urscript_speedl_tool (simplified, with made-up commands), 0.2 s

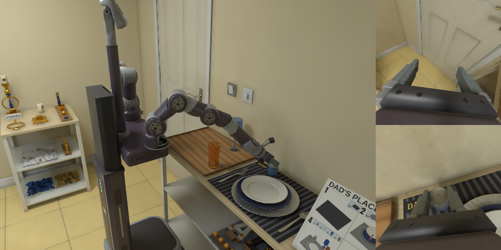R 472 793 1301, 71 64 30, 40 -1 -92, 44. L -390 728 1911, 39 51 77, 90 -3 -43, 94. Base. Camera 1674, 0 40 92, 100 0 0

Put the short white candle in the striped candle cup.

right: speedl(in_tool([0.000, 0.000, 0.000, 0.00, 0.00, 0.00]), a=5)
right: rq_move(102)
left: speedl(in_tool([0.000, 0.000, 0.000, 0.00, 0.00, 0.00]), a=5)
left: rq_move(0)
set_base([0.000, 0.000, 0.00])
